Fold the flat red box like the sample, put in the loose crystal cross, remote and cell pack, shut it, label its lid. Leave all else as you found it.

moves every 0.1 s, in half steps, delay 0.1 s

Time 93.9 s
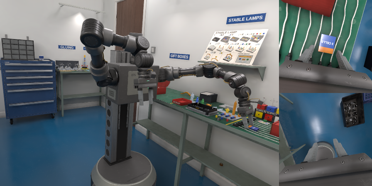C512 R511559466512598483420500440050e443478467 L677597509522594472421500438072e631519581

L509504480e476530446
hold
hold
hold
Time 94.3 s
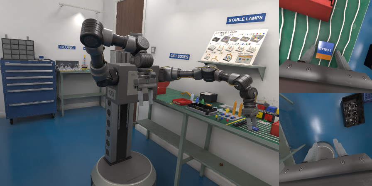C512 R511559466512598483420500440050e443478467 L679598505518596477421500438064e626524568

L501500498500500500477
hold
hold
hold
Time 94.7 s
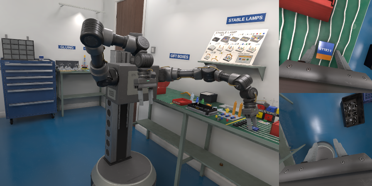C512 R511559466512598483420500440050e443478467 L679598505518596477421500438063e625524568

hold
hold
L499498502
L498488504
L495472507
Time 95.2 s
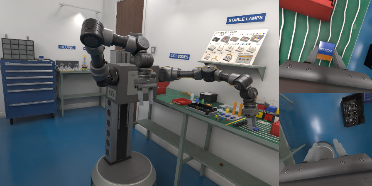C512 R511559466512598483420500440050e443478467 L679598505518596477421500438045e625524568

L491452511
L489444515
L493460510
L496484505
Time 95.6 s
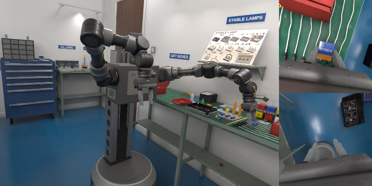C512 R511559466512598483420500440050e443478467 L678588507519595477421500438045e626518572

hold
hold
hold
L497484503
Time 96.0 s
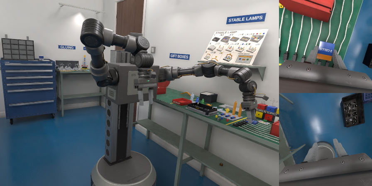C512 R511559466512598483420500440050e443478467 L678588507518596477421500438045e626516572

L492466508
L487440514
L478422521
L456422525502500501500
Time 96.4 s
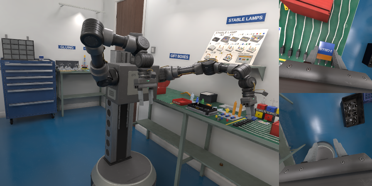C512 R511559466512598483420500440050e443478467 L676580509519595477421500438045e626512575

L435436528
L414458528503502503500
L398472528e503458558
L390482528503500503500e497456551
